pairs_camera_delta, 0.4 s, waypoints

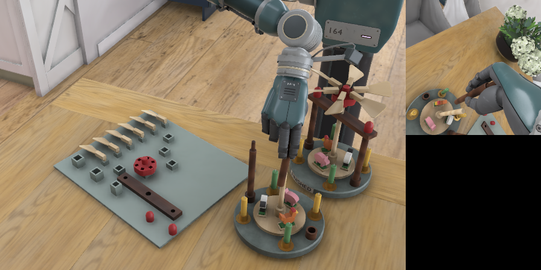R 165 27 978, -1 81 59, -28 57 -78, 7, tips 16 34 125, 24 56 125, 6 57 125, -10 43 56, -22 41 52. Base. Camera 869, 0 -79 -62

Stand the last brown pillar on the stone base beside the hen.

position x=+60 y=+59 z=+21 rotation rx=+0.1 ry=-5.4 rz=-4.9 grip=-7 thumb thumb_x=+0 thumb_y=+8 thumb_z=-2 index index_x=-1 index_y=-4 index_z=-2 middle middle_x=+0 middle_y=-3 middle_z=-1 ring ring_x=+0 ring_y=-1 ring_z=+0 little little_x=+1 little_y=+0 little_z=+0 | base forward=+0 left=-1 turn_left=+0.0
